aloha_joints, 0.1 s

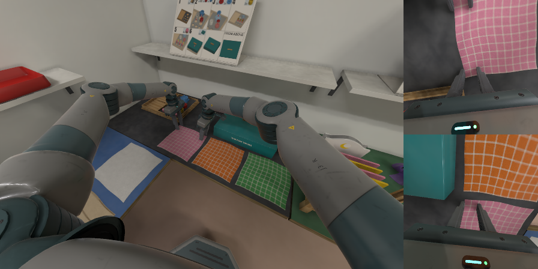R joints 88 -17 -118 41 -66 63 -24, 690 198 775, 3 14 -99, -98 22 0, 37. L joints 86 40 -105 60 -76 72 -85, 731 377 775, -3 -13 -99, -98 22 0, 35. Torso joints 649. Base. Head 18 45. Camera 133 28 1376, 67 22 -71, 31 -95 0
[1.500, 0.690, -1.840, 1.046, -1.322, 1.252, -1.484, 0.27, 1.533, -0.299, -2.059, 0.714, -1.159, 1.104, -0.414, 0.29, 0.649, 0.000, 0.000, 0.000, 0.313, 0.785]

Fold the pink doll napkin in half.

[1.495, 0.687, -1.840, 1.040, -1.321, 1.251, -1.486, 0.27, 1.528, -0.297, -2.063, 0.717, -1.164, 1.094, -0.410, 0.27, 0.648, 0.000, 0.000, 0.000, 0.314, 0.785]
